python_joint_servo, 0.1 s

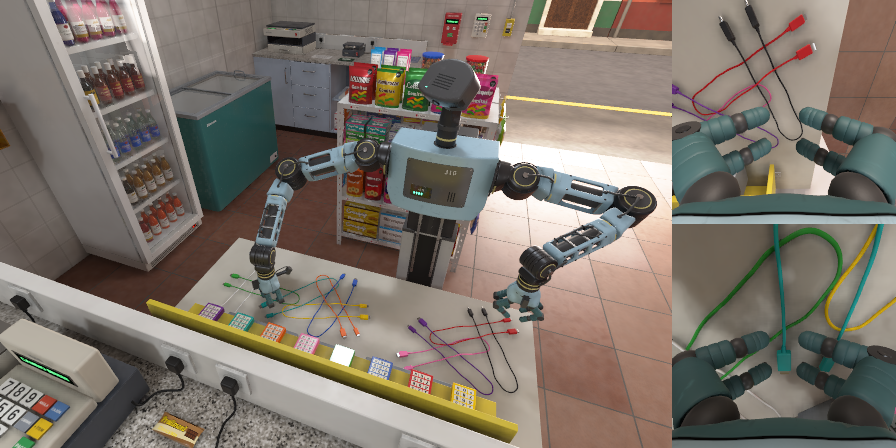R joints 43 71 -74 80 81 -60 -43, 411 -470 13, -2 1 -100, 62 78 0, 24, tips 19 -20 109, 19 20 109, -19 20 109, -19 -20 109. L joints 47 91 -72 139 71 -73 -39, 298 304 146, 0 0 -100, 0 100 0, 25, tips 19 21 109, 19 -20 109, -19 -20 109, -19 20 109. Torso joints 783. Base. Camera 1128 54 1013, -74 -29 -61, -36 93 0
right.servo_j([0.755, 1.242, -1.296, 1.394, 1.415, -1.048, -0.746])
right.gripper.move(0.024)
right.move_thumb(0.019, -0.020, 0.109)
right.move_index(0.019, 0.020, 0.109)
right.move_middle(-0.019, 0.020, 0.109)
right.move_ring(-0.019, -0.020, 0.109)
left.servo_j([0.818, 1.585, -1.251, 2.420, 1.241, -1.283, -0.683])
left.gripper.move(0.025)
left.move_thumb(0.019, 0.021, 0.109)
left.move_index(0.019, -0.020, 0.109)
left.move_middle(-0.019, -0.020, 0.109)
left.move_ring(-0.019, 0.020, 0.109)
torso.move(0.783)
base.move(0.000, 0.000, 0.000)

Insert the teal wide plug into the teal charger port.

right.servo_j([0.743, 1.170, -1.292, 1.265, 1.481, -1.070, -0.857])
right.move_index(0.019, 0.021, 0.109)
right.move_middle(-0.019, 0.021, 0.109)
right.move_ring(-0.019, -0.021, 0.109)
